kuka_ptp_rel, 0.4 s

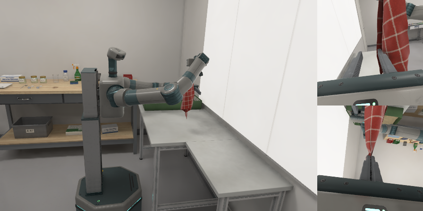R joints 107 48 -73 86 148 -60 139, 627 -113 1324, 9 96 -27, -100 9 0, 2. L joints 75 24 -62 81 135 -46 -58, 695 -98 1106, -1 -100 -9, -100 1 0, 49. Torso joints 609. Base. Camera 43 -1658 1536, 21 93 -31, 98 -21 4

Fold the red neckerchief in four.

R: GRIP(0.0)
L: PTP_REL {A1 -1.62, A2 -0.11, A3 0.16, A4 0.15, A5 -0.48, A6 0.18, A7 -1.11}
